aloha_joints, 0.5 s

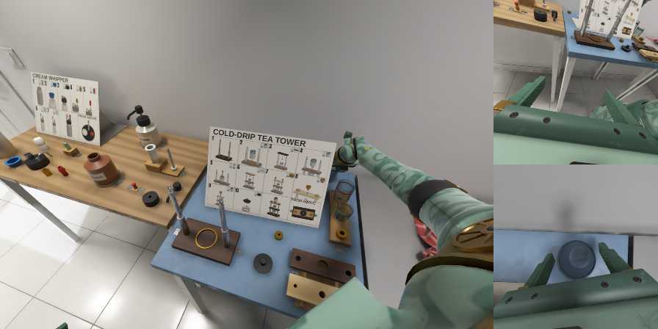R joints 27 52 -20 52 -144 53 1, 490 -649 64, 44 -25 -86, -51 -86 0, 84. L joints -14 44 -11 92 132 -54 98, 350 266 56, 44 -79 -42, -86 -50 5, 110. Torso joints 406. Base. Head -29 44. Camera 116 -40 667, 63 -35 -69, -49 -87 0
[-0.237, 0.772, -0.188, 1.602, 2.306, -0.947, 1.704, 1.00, 0.466, 0.910, -0.342, 0.914, -2.519, 0.929, 0.023, 0.76, 0.406, 0.000, 0.000, 0.000, -0.507, 0.760]

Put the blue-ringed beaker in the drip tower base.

[-0.236, 0.772, -0.188, 1.601, 2.306, -0.948, 1.704, 1.00, 0.477, 0.885, -0.345, 0.869, -2.516, 0.897, 0.010, 0.76, 0.406, 0.000, 0.000, 0.000, -0.506, 0.760]
